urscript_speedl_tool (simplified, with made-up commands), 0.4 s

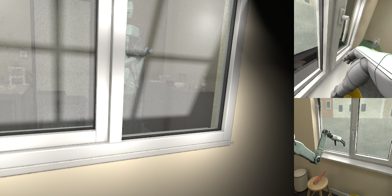R -97 107 1024, 14 89 -43, -81 -15 -57, 108, tips 20 -8 149, 27 119 150, 5 120 150, -16 121 145. Camera 1102, 1 17 99, 100 -6 0

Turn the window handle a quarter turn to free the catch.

speedl(in_tool([0.031, 0.173, -0.083, 0.25, 0.59, -0.04]), a=5)
rq_move(85)
set_thumb([0.001, 0.034, 0.001])
set_index([0.000, -0.036, 0.000])
set_middle([0.000, -0.034, 0.000])
set_ring([0.000, -0.034, 0.000])
